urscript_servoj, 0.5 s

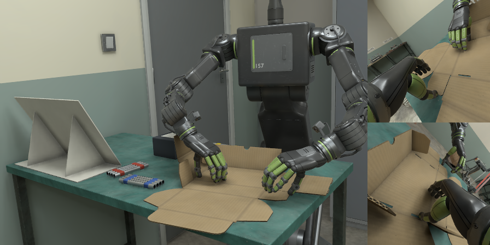R joints 57 20 -59 55 88 -66 -64, 560 -78 15, 0 2 -100, 11 99 2, 64, tips 17 8 124, 20 93 125, 5 82 124, -12 82 122, -27 84 109. L joints 48 22 -33 44 96 -57 -63, 628 151 30, 8 -43 -90, -62 69 -38, 61, tips 14 -8 125, 21 -84 125, 4 -85 126, -12 -85 121, -27 -84 111. Torso joints 422. Base. Camera 1549 375 399, -86 -46 -19, -46 88 -6
servoj([0.9894, 0.3432, -1.0338, 0.9592, 1.5442, -1.1560, -1.1220]) # right
rq_move(84) # right
set_thumb([0.017, 0.008, 0.124]) # right
set_index([0.020, 0.093, 0.125]) # right
set_middle([0.005, 0.082, 0.124]) # right
set_ring([-0.012, 0.082, 0.122]) # right
set_little([-0.027, 0.084, 0.109]) # right
servoj([0.8304, 0.3796, -0.5724, 0.7710, 1.6834, -0.9906, -1.1043]) # left
rq_move(92) # left
set_thumb([0.014, -0.008, 0.125]) # left
set_index([0.021, -0.084, 0.125]) # left
set_middle([0.004, -0.085, 0.126]) # left
set_ring([-0.012, -0.085, 0.121]) # left
set_little([-0.027, -0.084, 0.111]) # left
set_torso([0.422])
set_base([0.000, 0.000, 0.0000])

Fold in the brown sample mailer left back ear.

servoj([0.9803, 0.3227, -1.0510, 0.9165, 1.5282, -1.1498, -1.1419]) # right
rq_move(123) # right
set_thumb([0.015, 0.026, 0.123]) # right
set_index([0.021, 0.082, 0.126]) # right
set_middle([0.004, 0.082, 0.125]) # right
servoj([0.8266, 0.3771, -0.5186, 0.7698, 1.7479, -1.0348, -1.1130]) # left
rq_move(131) # left
set_thumb([0.020, -0.015, 0.124]) # left
set_middle([0.004, -0.084, 0.126]) # left
set_little([-0.028, -0.087, 0.109]) # left
set_base([0.000, 0.000, 0.0004])
